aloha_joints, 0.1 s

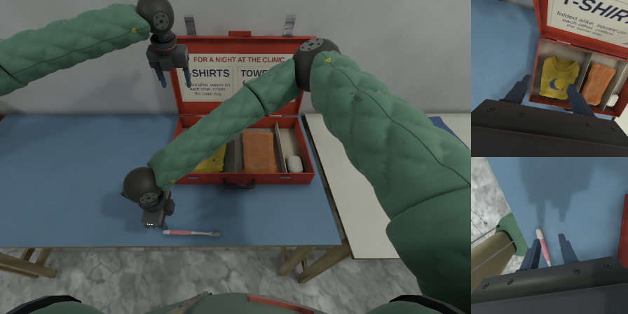R joints 88 -2 -115 117 -104 69 34, 403 224 51, 0 0 -100, 100 -4 0, 36. L joints 85 47 -79 109 -98 94 61, 773 203 309, 14 0 -99, 0 -100 0, 72. Torso joints 710. Base. Head 0 50. Camera 141 5 684, 64 0 -77, 0 -100 0
[1.484, 0.825, -1.376, 1.906, -1.715, 1.642, 1.060, 0.66, 1.544, -0.034, -2.000, 2.048, -1.810, 1.212, 0.601, 0.32, 0.710, 0.000, 0.000, 0.000, -0.001, 0.871]

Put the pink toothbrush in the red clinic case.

[1.484, 0.825, -1.376, 1.906, -1.715, 1.643, 1.061, 0.66, 1.545, -0.020, -2.005, 2.071, -1.821, 1.212, 0.612, 0.32, 0.710, 0.000, 0.000, 0.000, -0.001, 0.871]
